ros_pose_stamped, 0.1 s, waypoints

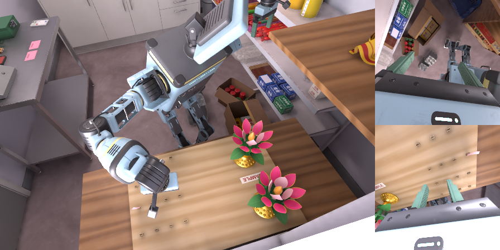R 476 -472 197, -13 8 -99, -55 -83 1, 46. L 213 362 341, 0 0 -100, 0 -100 0, 110. Base. Camera 737 -523 890, -49 34 -81, 65 76 -7
right_pose: {position: {x: 0.4764, y: -0.4716, z: 0.1968}, orientation: {x: -0.955, y: 0.287, z: 0.074, w: 0.019}}
right_gripper: {position: 0.0462}
left_pose: {position: {x: 0.2131, y: 0.3624, z: 0.3405}, orientation: {x: 1.000, y: 0.000, z: 0.000, w: 0.001}}
left_gripper: {position: 0.1100}
base: {forward: 0.0000, left: 0.0000, turn_left: 0.000}

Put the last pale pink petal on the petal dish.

right_pose: {position: {x: 0.4426, y: -0.5456, z: 0.1572}, orientation: {x: -0.958, y: 0.275, z: 0.076, w: 0.018}}
left_pose: {position: {x: 0.2132, y: 0.3624, z: 0.3406}, orientation: {x: 1.000, y: 0.000, z: 0.000, w: 0.000}}
base: {forward: 0.0000, left: 0.0006, turn_left: 0.001}
